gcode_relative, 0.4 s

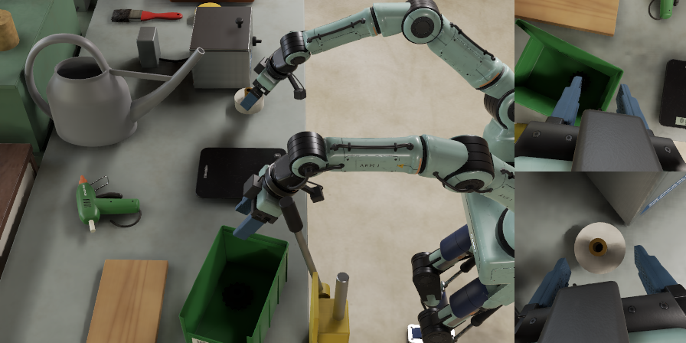R 584 -278 51, 45 -25 -86, -48 -88 0, 94. L 584 285 204, 54 -1 -84, -1 -100 0, 52. Camera 499 1141 1262, 4 -68 -73, -100 -4 -2

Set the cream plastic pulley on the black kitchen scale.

T1 G91 G1 X10.3 Y-6.3 Z-19.8 A0.0 B0.0 C0.0 S94.0
